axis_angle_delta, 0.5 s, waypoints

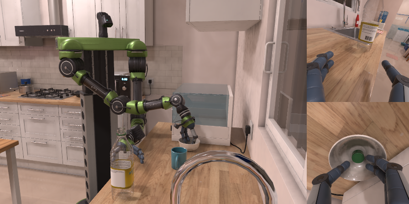R 616 275 51, 0 17 -99, -100 -1 0, 36, tips 0 -27 145, 12 27 147, -12 25 146. L 680 -134 62, 92 -31 -24, -31 -95 7, 115, tips 0 67 145, 12 -65 147, -12 -66 147. Camera 1657 -572 558, -84 49 -21, 51 86 0

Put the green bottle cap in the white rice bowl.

right position: -0.1 0.0 6.9; gripper: 5.0; thumb: 0.0 -0.7 0.0; index: 0.0 0.5 -0.1; middle: 0.0 0.8 0.0
left gripper: 11.5; thumb: 0.0 0.0 0.0; index: 0.0 0.0 0.0; middle: 0.0 0.1 0.0
